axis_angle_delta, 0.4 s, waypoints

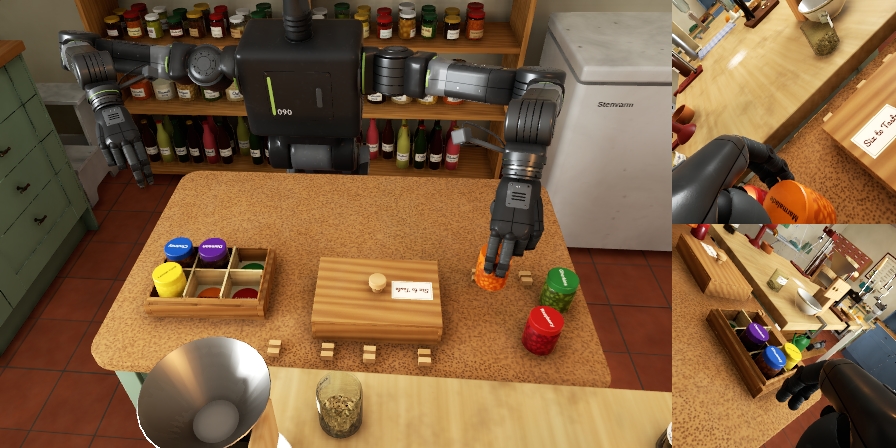R 400 -281 994, 17 12 -98, 81 55 21, 63, tips 15 8 125, 24 85 126, 7 86 126, -10 40 66, -22 39 60. L 578 405 979, 0 0 -100, -99 17 0, 45, tips 15 -15 124, 24 -75 125, 6 -76 125, -10 -41 57, -22 -41 52. Base. Camera 1209 225 1590, -75 -10 -66, -11 99 -3

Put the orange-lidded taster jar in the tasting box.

right position: 0.0 0.0 0.0; rotation: 1.00 0.05 0.03 0.1; thumb: 0.0 0.0 0.0; index: 0.0 0.0 0.0; middle: 0.0 0.0 0.0; ring: 0.0 0.0 0.0; little: 0.1 0.0 0.0
left position: 0.4 -5.5 3.2; rotation: 0.04 0.09 -1.00 3.0; gripper: 3.0; thumb: 0.2 -3.2 -0.8; index: -0.2 1.7 -0.4; middle: 0.0 1.7 -0.5; ring: 0.0 0.0 0.0; little: 0.0 0.0 0.0
base: 0.0 0.0 0.0
